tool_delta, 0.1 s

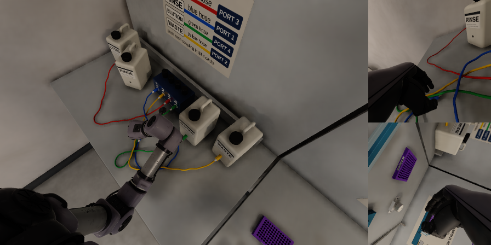R 345 593 -218, 93 33 -16, 14 9 99, 24, tips 15 27 124, 22 66 125, 5 66 125, -11 40 66, -27 38 59. L -192 699 326, -4 99 17, 98 7 -19, 23, tips 15 -28 124, 22 -66 125, 5 -66 125, -11 -40 67, -27 -38 59. Base. Head 36 62. Camera 1621, 0 88 47, 100 0 0

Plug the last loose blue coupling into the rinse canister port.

R500500500500500500499t500500500i500500500m500500500r500500500l500500500 L504509511t500500500i500499500m500500500r500500500l500500500 B500500500 E499500
